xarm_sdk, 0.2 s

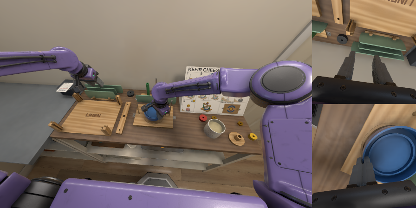R 460 10 74, 0 0 -100, 76 65 0, 4. L 554 370 224, 42 0 -91, 0 100 0, 40. Base. Camera 126 6 604, 63 5 -78, 8 -100 0
right.set_servo_cartesian([459.6, 9.5, 74.3, -179.9, -0.1, 130.4])
right.set_gripper_position(35)
left.set_servo_cartesian([554.3, 369.6, 224.0, -180.0, 24.9, -179.9])
left.set_gripper_position(362)
base.move(0.0, 0.0, 0.0)

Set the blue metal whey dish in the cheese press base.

right.set_servo_cartesian([460.8, 9.7, 61.7, -180.1, -0.1, 130.4])
right.set_gripper_position(0)
left.set_servo_cartesian([554.1, 369.6, 224.1, -180.0, 25.0, -180.0])
base.move(0.1, 0.0, 0.0)
